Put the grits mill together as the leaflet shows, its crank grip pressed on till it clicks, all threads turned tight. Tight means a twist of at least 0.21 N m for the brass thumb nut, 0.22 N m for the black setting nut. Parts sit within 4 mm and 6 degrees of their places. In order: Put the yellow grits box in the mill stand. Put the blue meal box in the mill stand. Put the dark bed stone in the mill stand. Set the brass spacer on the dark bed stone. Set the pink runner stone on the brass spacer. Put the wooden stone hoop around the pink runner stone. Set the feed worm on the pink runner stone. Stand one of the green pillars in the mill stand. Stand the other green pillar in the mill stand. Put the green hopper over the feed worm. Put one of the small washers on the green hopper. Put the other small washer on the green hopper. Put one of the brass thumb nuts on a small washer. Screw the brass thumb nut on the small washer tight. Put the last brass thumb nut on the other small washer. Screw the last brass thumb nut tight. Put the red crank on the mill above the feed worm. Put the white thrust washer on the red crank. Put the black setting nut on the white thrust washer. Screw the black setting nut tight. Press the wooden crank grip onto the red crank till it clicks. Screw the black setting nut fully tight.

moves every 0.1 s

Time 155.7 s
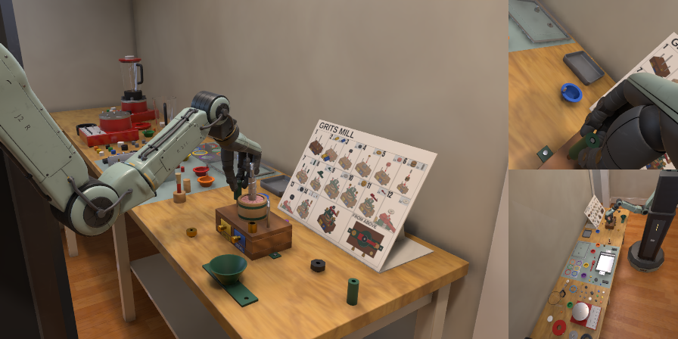C519 R489605523498600504560498580012t519540649i531572651m508570649r487552568e422581435

R500514500
R500509500
hold
hold
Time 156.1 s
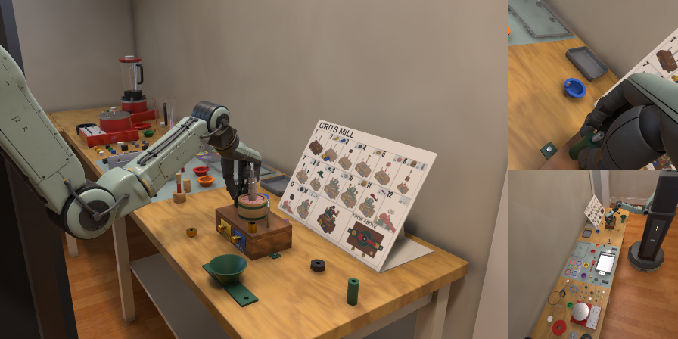C519 R489609523498600504560498580012t519540649i531571651m508570649r487552568e421582434

hold
R500500499t502506498i499494498m500499500
Rt500501500i500500501m500499500
R500500500t500499500i500501500m500501500
hold
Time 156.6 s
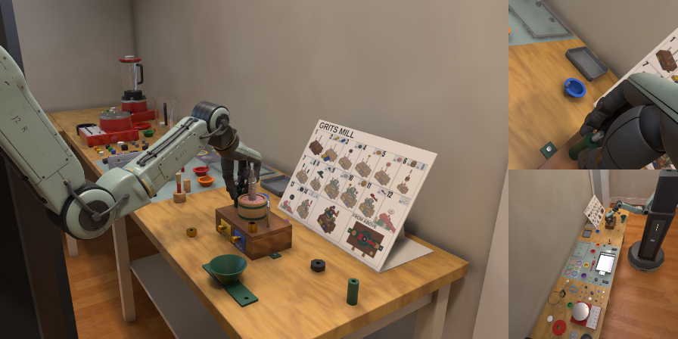C519 R489609523498600504560498580014t519538649i531573652m508570649r487552568e421582434

Rt500499500i500501499m500502500
Rm500502500
Rt500495500i499505500m500505500r500500501
Rt501493499i499508499m500508500r500498505
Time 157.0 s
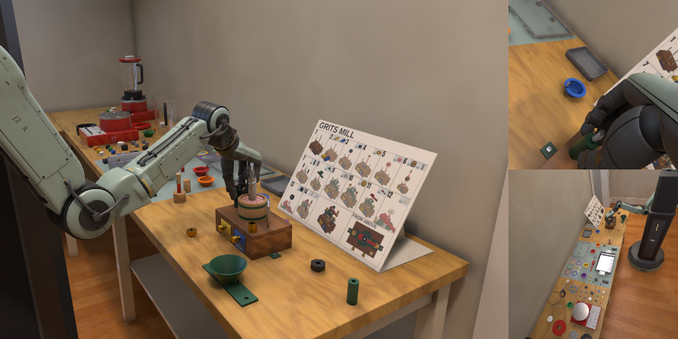C519 R489609523498600504560498580019t518536649i531575651m508573649r487552568e421582434

Rt501493499i500508499m500509500r500499506
Rt501496500r500499506
Rt500499500i500502500r500499506
Rr500498505
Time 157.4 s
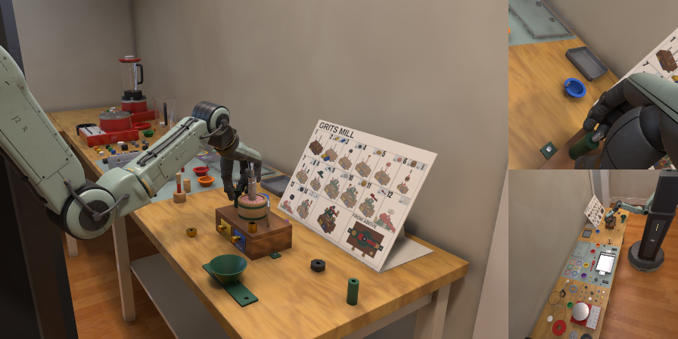C519 R489609523498600504560498580034t519530649i531582650m508582649r487550576e421582434

Rr500498504
hold
R500494500
R500483500
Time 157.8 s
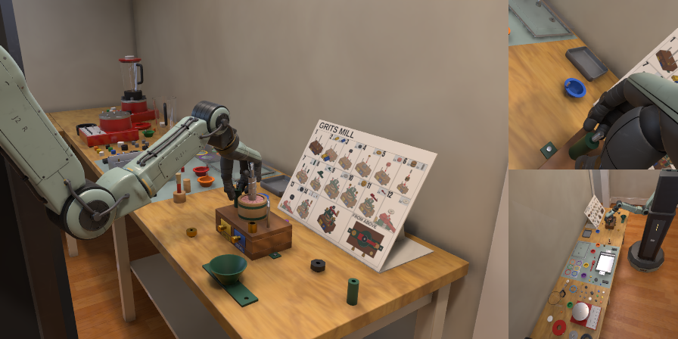C519 R489609523498600504560498580033t519530648i531583650m508582649r487548580e421582434

R503470502500501500500t500499500i500501500m500501500
R507460505500502500500
R509455506500503500500
R510452507499504500500
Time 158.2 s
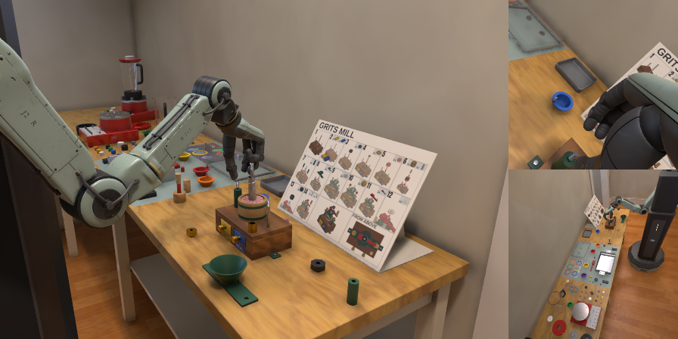C519 R492592524499600505563497578035t519529648i531583650m508583649r487548580e427578440

R513452503499504500500
R517453497499504500500
R522465484499504500500
R526484470499505500500
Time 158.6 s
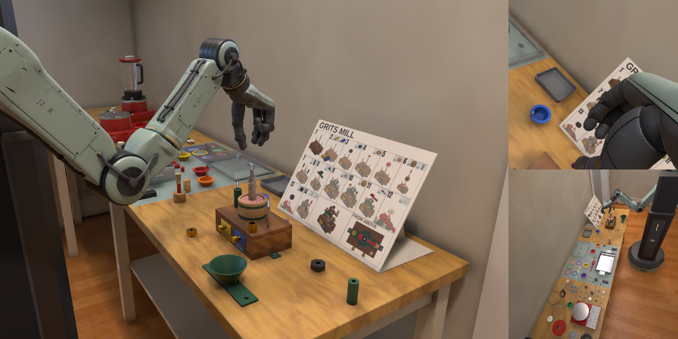C519 R499573523499600504568498574035t519529648i531584650m508583649r487548580e436570447

R527501461499505500500
R525512458500504500500
R523518458500503500500
R522520458499503500500
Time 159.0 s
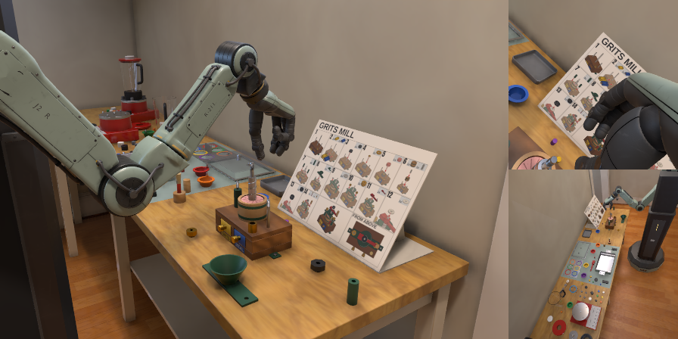C519 R511577505499600503572498569035t519529648i531584650m508583649r487548580e439573438

R522519459499503500500
R522519459499504499500
R522520458499504499500
R523519458499503500500
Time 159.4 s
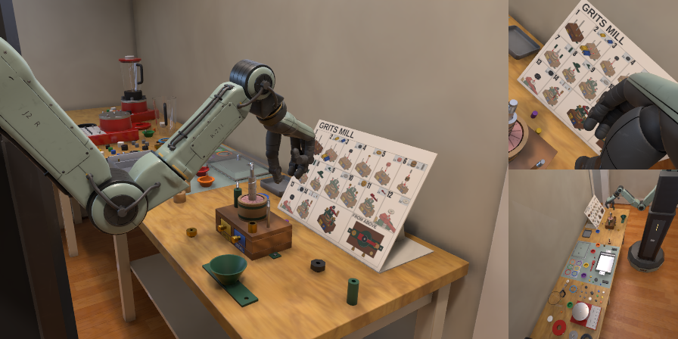C519 R521586487500600502576499565035t519529648i531584650m508583649r487548580e438577428

R523519458499503500500
R522519459499503500500
R522519459500504499500
R522519458500504499500
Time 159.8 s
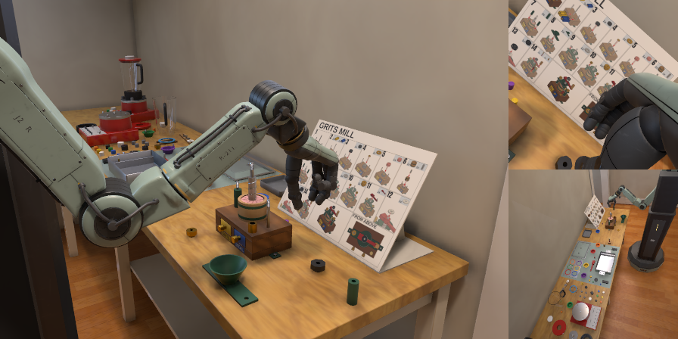C519 R531594469500600502579499562035t519529648i531584650m508583649r487548580e439578420

R522520458499503500500
R522519459499503500500
R522518459499504499500
R522518460499504499500
